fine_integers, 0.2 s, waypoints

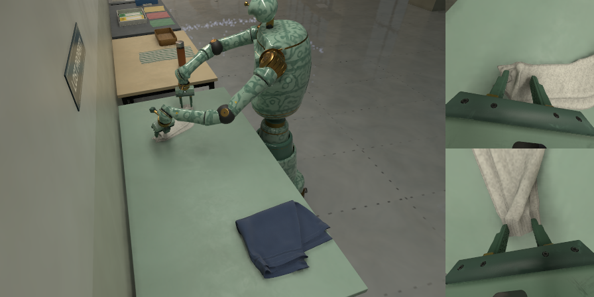R 550 -23 845, 0 0 -100, 99 17 0, 47. L 649 275 848, 36 -39 -85, -73 -68 0, 45. Base. Camera 218 1580 1791, 6 -78 -63, -100 -5 -3
54959,-2291,84548,20277,23970,16,4693,64876,27497,84779,25917,-11326,7373,4451,0,0,0

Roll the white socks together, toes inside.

55015,-2292,86688,20441,23951,143,5095,65239,27903,85702,25865,-11310,7488,5583,25,-9,1
